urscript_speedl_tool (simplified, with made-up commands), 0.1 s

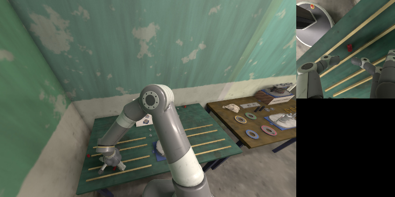R -222 809 266, 1 100 0, -87 1 49, 29, tips 0 -27 158, 30 123 158, 0 25 160, -30 125 157. Base. Camera 864, 0 63 78, 100 0 0

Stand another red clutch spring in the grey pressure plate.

speedl(in_tool([0.044, 0.035, 0.013, 0.01, -0.01, -0.89]), a=5)
rq_move(205)
set_thumb([0.000, 0.000, 0.000])
set_index([0.000, 0.000, 0.000])
set_middle([0.000, 0.000, 0.000])
set_ring([0.000, 0.000, 0.000])
set_base([0.000, 0.000, 0.00])
